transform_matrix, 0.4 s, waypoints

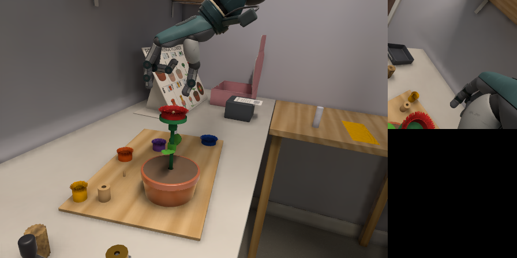R 382 341 1021, 10 9 -99, 70 70 13, 37, tips 15 11 125, 15 82 126, 6 44 74. Camera 9 661 1130, 63 -68 -37, -71 -70 7
matrix: -0.707 0.700 0.096 0.382 0.707 0.702 0.090 0.341 -0.004 0.131 -0.991 1.021; gripper: 0.037; thumb: 0.015 0.011 0.125; index: 0.015 0.082 0.126; middle: 0.006 0.044 0.074

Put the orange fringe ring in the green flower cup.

matrix: -0.585 0.811 0.037 0.504 0.811 0.584 0.029 0.341 0.002 0.047 -0.999 0.919; gripper: 0.034; thumb: 0.015 0.013 0.125; index: 0.015 0.081 0.126
